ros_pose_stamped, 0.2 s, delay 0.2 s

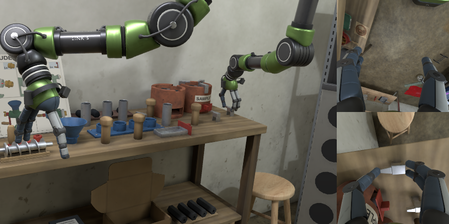R 438 -488 43, -6 -13 -99, -90 43 0, 54, tips 0 -36 145, 12 35 147, -12 35 147. L 442 593 138, 0 0 -100, -100 0 0, 126, tips 0 75 145, 12 -74 147, -12 -74 147. Base. Camera -224 1122 457, 51 -82 -26, -84 -54 8
right_pose: {position: {x: 0.4381, y: -0.4876, z: 0.0427}, orientation: {x: 0.532, y: -0.844, z: 0.038, w: 0.058}}
right_gripper: {position: 0.0540}
right_thumb: {thumb_x: 0.0000, thumb_y: -0.0361, thumb_z: 0.1453}
right_index: {index_x: 0.0115, index_y: 0.0351, index_z: 0.1466}
right_middle: {middle_x: -0.0115, middle_y: 0.0350, middle_z: 0.1467}
left_pose: {position: {x: 0.4423, y: 0.5935, z: 0.1377}, orientation: {x: 0.707, y: -0.707, z: 0.000, w: 0.001}}
left_gripper: {position: 0.1261}
left_thumb: {thumb_x: 0.0000, thumb_y: 0.0752, thumb_z: 0.1454}
left_index: {index_x: 0.0115, index_y: -0.0741, index_z: 0.1465}
left_middle: {middle_x: -0.0115, middle_y: -0.0741, middle_z: 0.1465}
base: {forward: 0.0000, left: 0.0000, turn_left: 0.000}

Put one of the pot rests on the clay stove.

right_pose: {position: {x: 0.4380, y: -0.4881, z: 0.0477}, orientation: {x: 0.532, y: -0.844, z: 0.038, w: 0.058}}
right_gripper: {position: 0.0348}
right_thumb: {thumb_x: 0.0000, thumb_y: -0.0197, thumb_z: 0.1422}
right_index: {index_x: 0.0115, index_y: 0.0216, index_z: 0.1444}
right_middle: {middle_x: -0.0115, middle_y: 0.0217, middle_z: 0.1445}
left_pose: {position: {x: 0.4424, y: 0.5933, z: 0.1377}, orientation: {x: 0.707, y: -0.707, z: 0.000, w: 0.002}}
